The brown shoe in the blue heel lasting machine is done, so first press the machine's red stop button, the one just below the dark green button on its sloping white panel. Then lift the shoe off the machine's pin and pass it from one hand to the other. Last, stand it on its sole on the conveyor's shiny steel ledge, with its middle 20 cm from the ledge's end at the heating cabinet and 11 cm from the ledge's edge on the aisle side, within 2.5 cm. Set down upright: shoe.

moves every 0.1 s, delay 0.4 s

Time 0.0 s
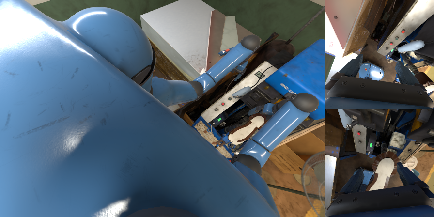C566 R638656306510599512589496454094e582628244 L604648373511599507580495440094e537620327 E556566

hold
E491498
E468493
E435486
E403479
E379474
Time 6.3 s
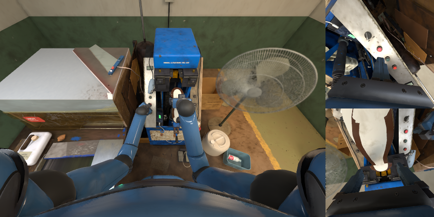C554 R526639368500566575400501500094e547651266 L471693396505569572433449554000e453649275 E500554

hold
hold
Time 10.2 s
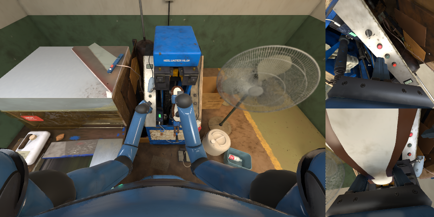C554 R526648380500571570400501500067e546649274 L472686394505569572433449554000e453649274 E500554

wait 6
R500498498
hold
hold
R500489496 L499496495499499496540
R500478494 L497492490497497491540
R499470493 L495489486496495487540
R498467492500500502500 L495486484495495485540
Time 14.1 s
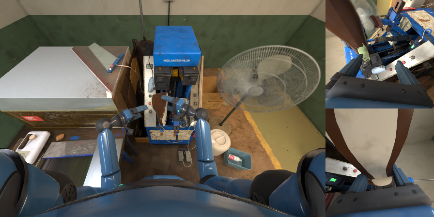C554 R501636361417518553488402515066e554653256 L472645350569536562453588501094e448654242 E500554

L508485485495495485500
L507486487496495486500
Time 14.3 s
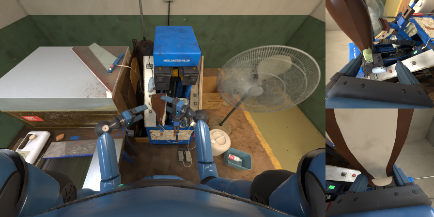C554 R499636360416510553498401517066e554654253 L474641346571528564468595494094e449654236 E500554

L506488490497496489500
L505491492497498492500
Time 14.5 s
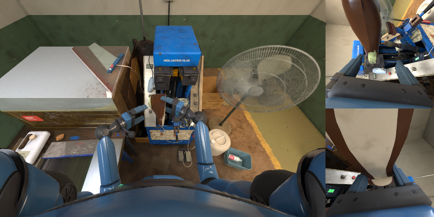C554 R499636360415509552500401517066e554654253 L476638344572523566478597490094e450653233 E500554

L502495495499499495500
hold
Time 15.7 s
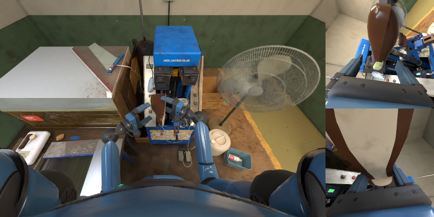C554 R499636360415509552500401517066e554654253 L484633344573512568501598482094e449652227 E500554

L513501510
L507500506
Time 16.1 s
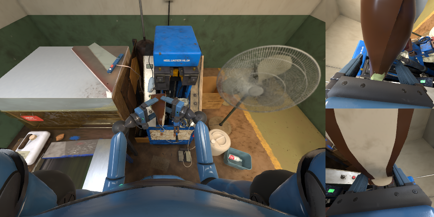C554 R499636360415510552500401517066e554654252 L494635353575511565503598481094e447654238 E500554

L500499499500500500460
L500499499500500500460
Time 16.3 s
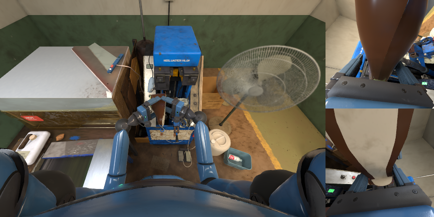C554 R499636360415509552500401517066e554654253 L497635355575511565502598481094e447654241 E500554

L500500499500500500460
L500500499
L500500499500500500460
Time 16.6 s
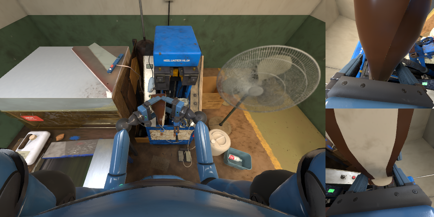C554 R499636360415509552500401517066e554654253 L497635355575511565502598481094e447654241 E500554

L500499499500500500460
L500499499500500500490
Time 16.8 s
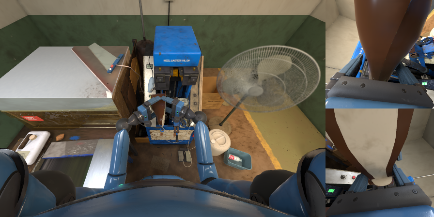C554 R499636360415509552500401517066e554654253 L497635355575511565502598481091e447654241 E500554

L500498500500500500490
L500499500500500500490
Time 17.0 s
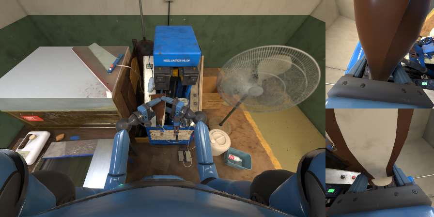C554 R499636360415509552500401517066e554654253 L497635355575511565502598481066e447654241 E500554

hold
hold
hold
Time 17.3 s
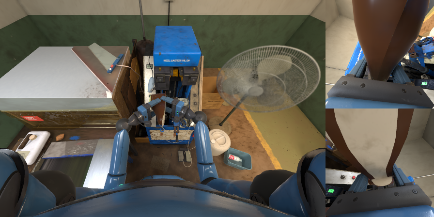C554 R499636360415509552500401517066e554654253 L497635355575511565502598480066e447654241 E500554

hold
hold
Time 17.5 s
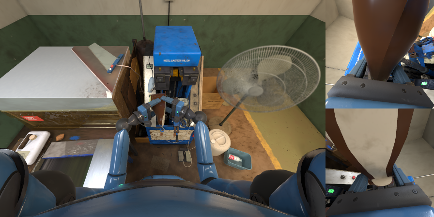C554 R499636360415509553500401517066e554654253 L497635355575511565502598480066e447654241 E500554

hold
hold
hold
L500498499
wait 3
R500500500500500500528
hold
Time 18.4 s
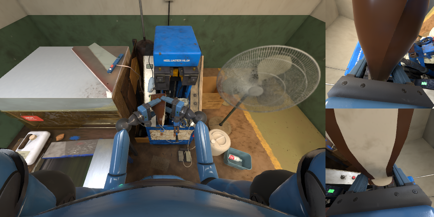C554 R499636360415509552500401517066e554654253 L497635355575511565502598480066e447654241 E500554

hold
hold
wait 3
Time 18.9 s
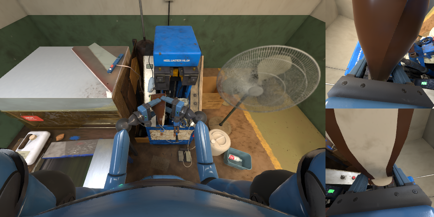C554 R499636360415509552500402517066e554654253 L497635355575511565502598480066e447654241 E500554

hold
R508499494
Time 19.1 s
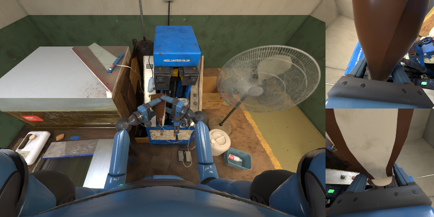C554 R499636360415509552500402517080e554654253 L497635355575512565502598480066e447654241 E500554

R522497485
R533495479 L496500500501500501500
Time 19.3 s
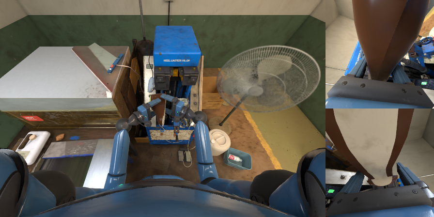C554 R499636360415509552500402517094e554654253 L497635355575512565502598480066e447654241 E500554

R537495476 L490505501503499504500
R534496478 L482511504504498507500
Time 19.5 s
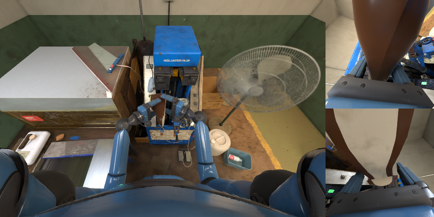C554 R499636360415509552500402517094e554654253 L497635355575512565502598480066e447654241 E500554

R527497482 L474516506504497510500
R517498488 L467520507505496513500
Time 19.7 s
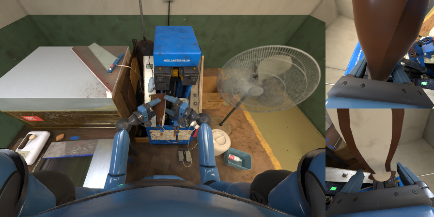C554 R506635356415509552500402517094e555654250 L497635355575512565502598480066e447654241 E500554

R507499495 L462525507506496515500
R501499499 L459526506506496516500
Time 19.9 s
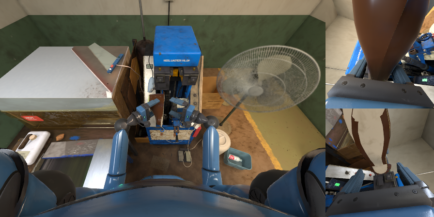C554 R514634351415509553500402517094e555654246 L493637356574513566498599483066e447654241 E500554

L458527503505496517500
L457527500505497518500
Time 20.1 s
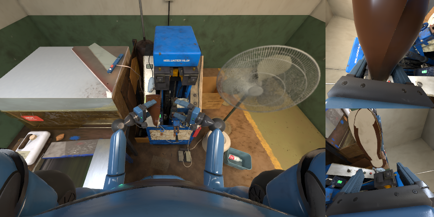C554 R519634348415509553500401517094e554654243 L487641358571517568489598486066e447654241 E500554

L457527498505498518500
L456528496504498518500
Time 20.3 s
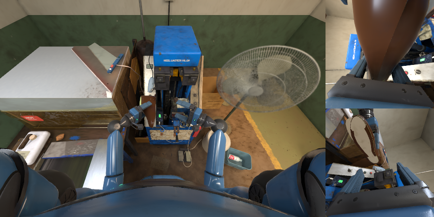C554 R520633347415509552500402517094e554654242 L478647359567522571478597491066e448654240 E500554

L455528494503498518500
L455528491503499518500
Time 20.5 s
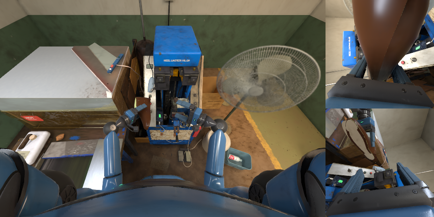C554 R520633347415509552500402517094e554654242 L469654359561528574465593494066e448654239 E500554

L454529488502500518500
L455529485501500518500
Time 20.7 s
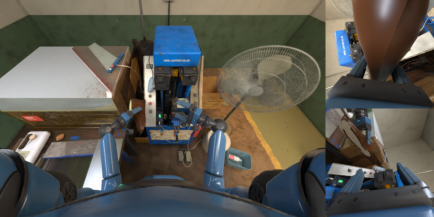C554 R520633347415509552500402517094e554654242 L459660359556534576452588497066e449654239 E500554

L456529483501501518500
L457529480501502518500
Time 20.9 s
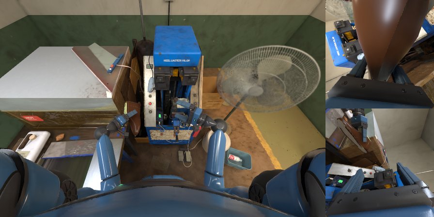C554 R520633347415509552500402517094e554654242 L449667357550539577440580498066e449654239 E500554

L458528477500502518500
L460529474499502517500
